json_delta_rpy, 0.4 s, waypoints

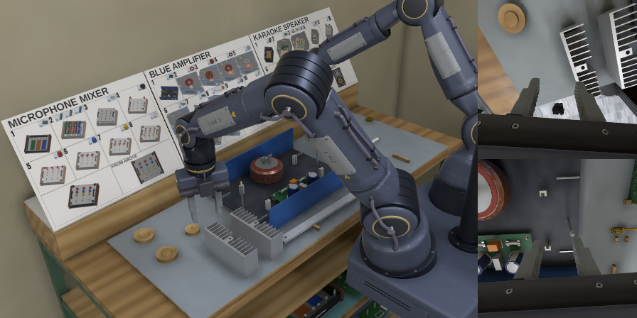R 511 -101 985, 0 0 -100, 4 -100 0, 40. L 411 392 1013, 0 0 -100, -44 -90 0, 46. Base. Camera -377 949 1730, 65 -55 -51, -67 -74 -6

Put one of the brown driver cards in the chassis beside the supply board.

{"right": {"position": {"x": 85.9, "y": -106.5, "z": -14.2}, "rotation": {"roll": 0.1, "pitch": -0.1, "yaw": -2.3}, "grip": 0.22}, "left": {"position": {"x": -0.1, "y": -0.3, "z": 0.1}}, "base": {"forward": 0.2, "left": 0.0, "turn_left": 0.0}}
